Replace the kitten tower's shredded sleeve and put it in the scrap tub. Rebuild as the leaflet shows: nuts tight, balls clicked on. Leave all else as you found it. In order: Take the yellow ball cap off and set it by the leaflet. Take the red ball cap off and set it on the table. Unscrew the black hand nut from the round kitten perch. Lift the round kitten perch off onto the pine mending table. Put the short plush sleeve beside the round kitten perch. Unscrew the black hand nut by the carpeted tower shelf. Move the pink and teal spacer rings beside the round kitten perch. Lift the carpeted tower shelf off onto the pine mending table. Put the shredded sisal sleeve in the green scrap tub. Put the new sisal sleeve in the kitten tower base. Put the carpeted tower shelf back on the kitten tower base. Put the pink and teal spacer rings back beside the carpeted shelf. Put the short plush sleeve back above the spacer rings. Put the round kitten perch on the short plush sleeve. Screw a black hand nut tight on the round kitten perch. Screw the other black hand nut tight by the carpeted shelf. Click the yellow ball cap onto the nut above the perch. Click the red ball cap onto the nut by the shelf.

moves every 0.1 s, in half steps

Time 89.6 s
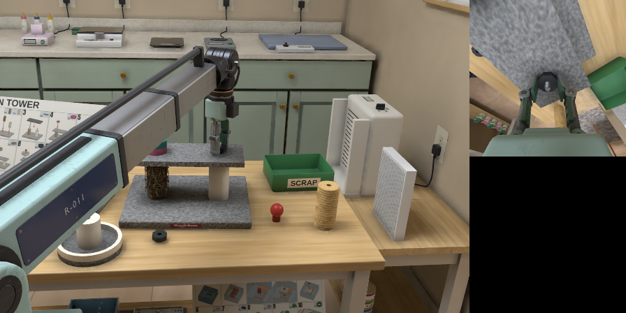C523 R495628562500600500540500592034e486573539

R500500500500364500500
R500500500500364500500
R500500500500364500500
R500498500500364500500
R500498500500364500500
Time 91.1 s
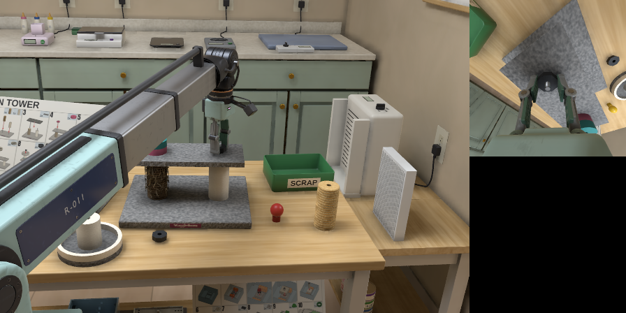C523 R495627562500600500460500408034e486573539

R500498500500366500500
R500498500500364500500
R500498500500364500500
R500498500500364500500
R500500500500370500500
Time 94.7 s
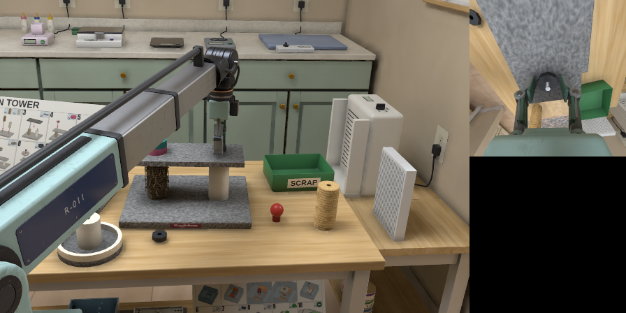C523 R495627562500600500521500598045e486573539

R500500500500628500500
R500500500500626500500
R500500500500626500500
R500500500500620500500
R500498500500584500500
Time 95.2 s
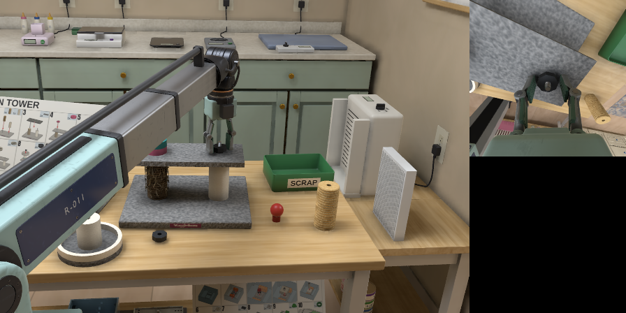C523 R495627562500600500593500538045e486573539

R500498500500542500500
hold
R500500500500502500460
R500502500500500500460
R500500500500500500460
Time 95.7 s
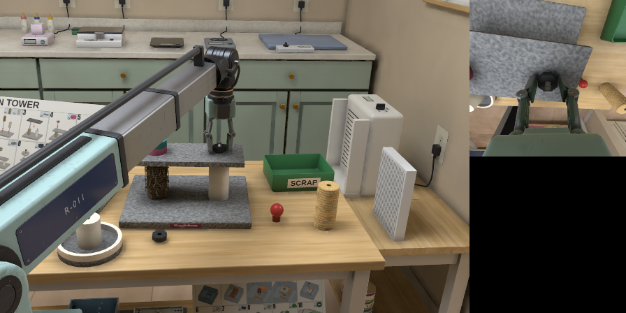C523 R495627562500600500598500520035e486573539

R500500500500500500465
hold
hold
R500500500500454500500
R500500500500406500500
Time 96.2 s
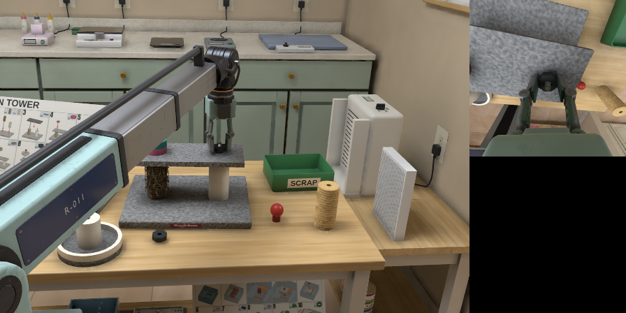C523 R495627562500600500594500534034e486573539

R500500500500372500500
R500500500500366500500
R500500500500366500500
R500500500500364500500
R500500500500364500500
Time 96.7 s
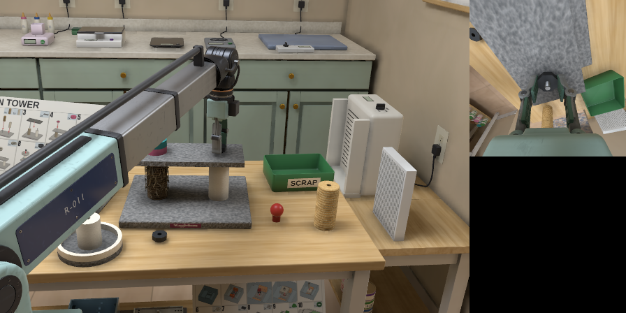C523 R495627562500600500520500598034e486573539

R500500500500364500500
R500500500500364500500
R500500500500364500500
R500500500500364500500
R500500500501366502500
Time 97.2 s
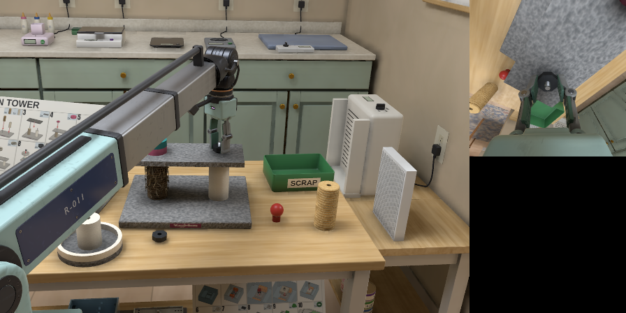C523 R495627562500600500425500566034e486573539

R500500500501366502500
R500500500500364500500
R500500500500364500500
R500500500500364500500
R500500500500364500500
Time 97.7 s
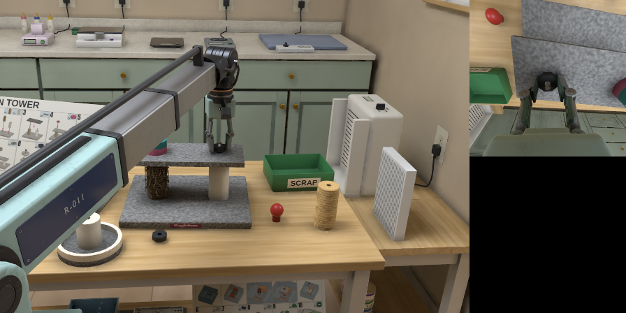C523 R495627562500600500405500469034e486573539

R500500500500364500500
R500500500500364500500
R500500500500366500500
R500500500500366500500
R500500500500364500500
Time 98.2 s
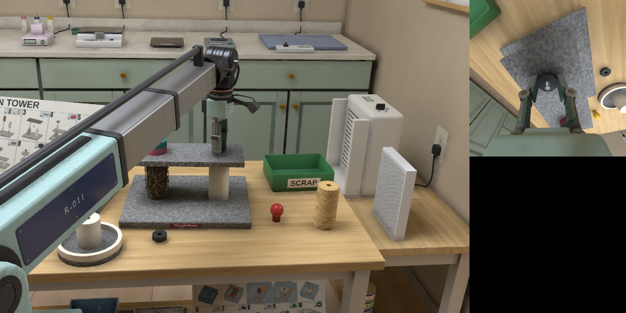C523 R495627562500600500479500402034e486573539

R500500500500364500500
R500500500500364500500
R500500500500364500500
R500500500500370500500
R500500500500404500500
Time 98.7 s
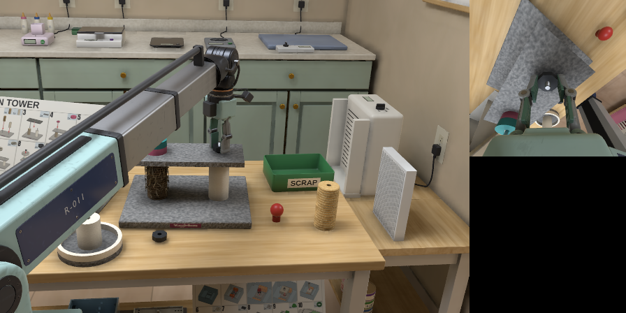C523 R495627562500600500573500431034e486573539

R500500500500442500511
R500500500500474500500
hold
hold
hold
hold
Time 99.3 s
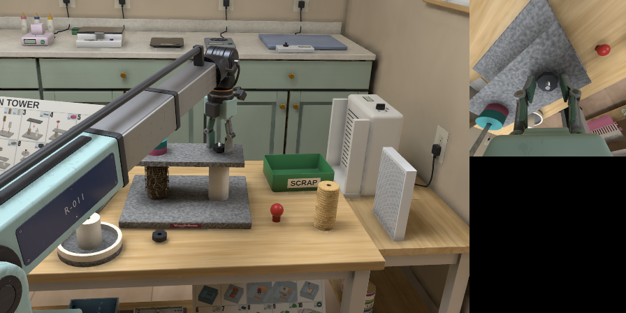C523 R495627562500600500584500445045e486573539

R500500500500544500500
R500500500500588500500
R500500500500620500500
R500500500500626500500
R500500500500626500500
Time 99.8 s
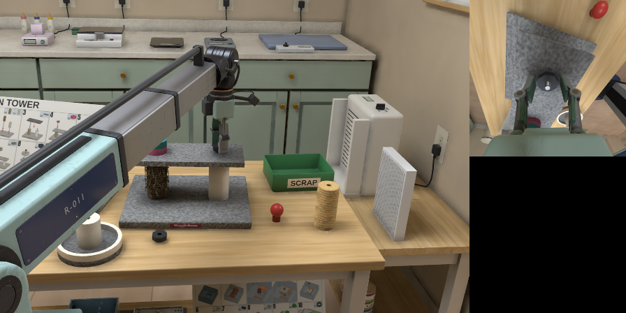C523 R495627562500600500527500404045e486573539

R500500500500626500500
R500500500498626501500
R500500500498628501500
R500500500500628500500
R500500500500628500500
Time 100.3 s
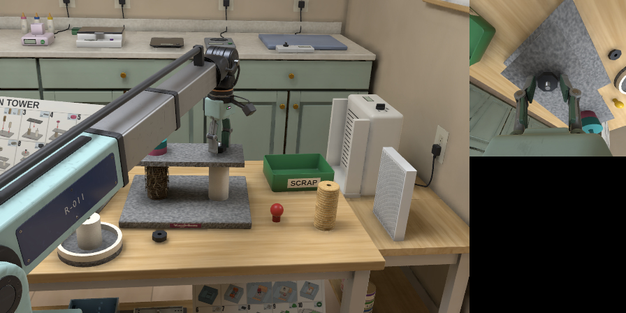C523 R495627562500600500435500424045e486573539

R500500500500626500500
R500500500500626500500
R500500500500628500500
R500500500500628500500
R500500500500628500500
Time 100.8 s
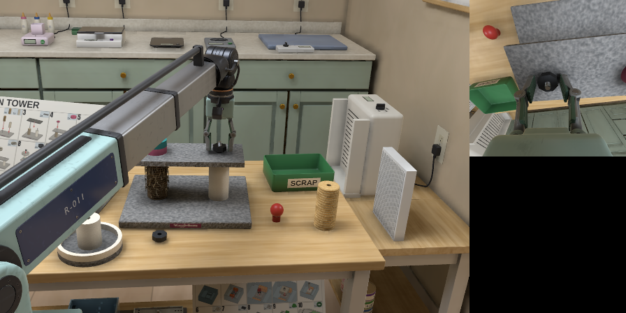C523 R495627562500600500401500511045e486573539

R500500500500626500500
R500500500500626500500
R500500500500628500500
R500500500500628500500
R500500500500628500500
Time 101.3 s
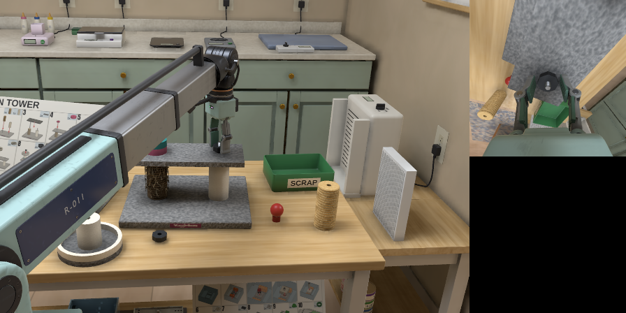C523 R495627562500600500454500589045e486573539

R500500500500626500500
R500500500500626500500
R500500500500626500500
R500500500500628500500
R500500500500628500500
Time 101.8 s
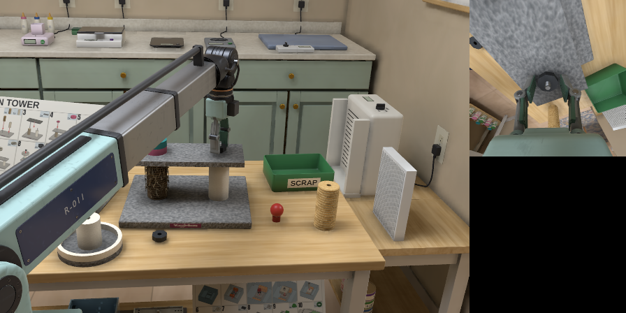C523 R495627562500600500548500587045e486573539

R500500500500628500500
R500500500500626500500
R500500500500620500500
R500500500500584500500
hold
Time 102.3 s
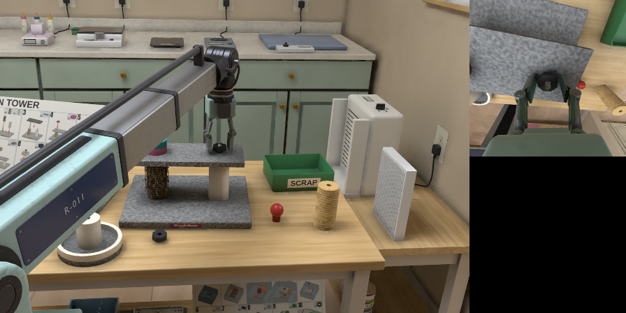C523 R495627562500600500597500522045e486573539

R500500500500512500500
R500500500500502500460
R500500500500500500460
R500500500500500500460
R500500500500500500490
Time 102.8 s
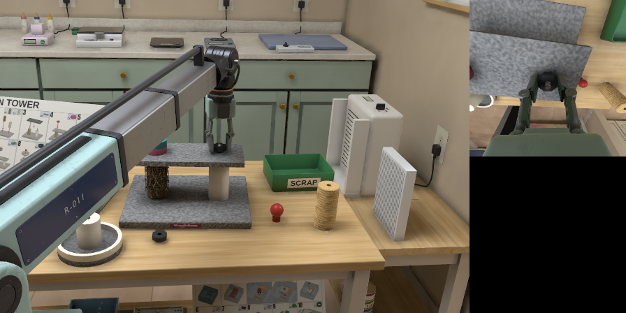C523 R495627562500600500598500520035e486573539

R500500500500500500490
R500500500500500500490
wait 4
R500500500500452500500
R500500500500406500500
R500500500500374500500
R500500500500368500500
